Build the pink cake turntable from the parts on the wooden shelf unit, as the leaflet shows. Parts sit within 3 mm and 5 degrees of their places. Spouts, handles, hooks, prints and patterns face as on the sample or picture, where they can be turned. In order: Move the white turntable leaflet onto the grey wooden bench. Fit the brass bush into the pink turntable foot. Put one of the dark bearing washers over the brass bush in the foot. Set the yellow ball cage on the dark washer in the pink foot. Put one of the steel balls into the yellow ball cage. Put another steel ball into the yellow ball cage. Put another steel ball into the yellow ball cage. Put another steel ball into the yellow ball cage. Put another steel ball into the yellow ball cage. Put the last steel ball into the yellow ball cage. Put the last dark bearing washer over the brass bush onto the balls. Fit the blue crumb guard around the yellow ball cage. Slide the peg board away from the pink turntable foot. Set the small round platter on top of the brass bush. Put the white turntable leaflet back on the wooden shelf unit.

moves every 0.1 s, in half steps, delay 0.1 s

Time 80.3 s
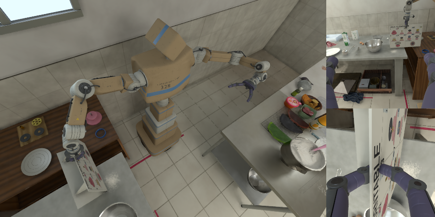C558 R392732305478596484578527557000t500489644i500504644e416645368 L643681403422507438438505579126t500575646i500426647e656677487

R502506504
R500506503
R500506503
R500506503
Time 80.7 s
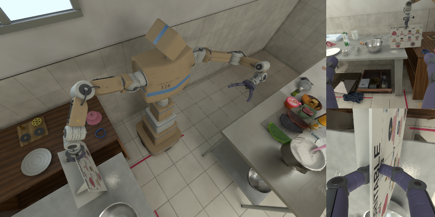C558 R392734305478596485578527557000t500489644i500504644e415646367 L643681403422507438438505579126t500575646i500426647e656677487

R502506504
R501506506
R501506506
R499506504
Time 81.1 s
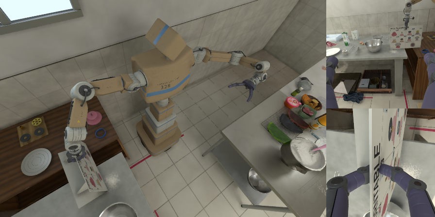C558 R393737305478596485578527557000t500489644i500504644e415648367 L643681403422507438438505579126t500575646i500426647e656677487

R499506504
R502494504
Rt500517491i500481490
hold
